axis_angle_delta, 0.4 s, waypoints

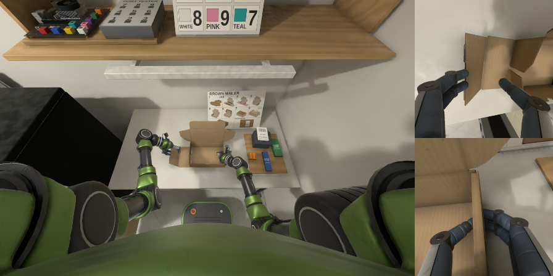R 513 -124 26, 67 -5 -74, -3 -100 3, 3, tips 0 -15 143, 12 5 144, -12 5 144. L 486 227 86, 0 -26 -97, 0 -97 26, 53, tips 0 35 145, 12 -34 146, -12 -35 146. Base. Head 0 60. Camera 98 1 950, 50 0 -87, 0 -100 0

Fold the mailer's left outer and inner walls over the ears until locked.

right position: 0.0 0.1 -0.2; rotation: -0.18 -0.97 -0.18 1.2; gripper: 0.0; thumb: 0.0 2.3 -1.1; index: 0.0 -2.0 -1.1; middle: 0.0 -2.1 -1.3
left position: 0.0 1.0 0.6; rotation: -0.98 0.18 -0.08 1.2; gripper: 4.2; thumb: 0.0 0.0 0.0; index: 0.0 0.9 0.0; middle: 0.0 1.0 0.0
base: 0.0 0.0 0.0
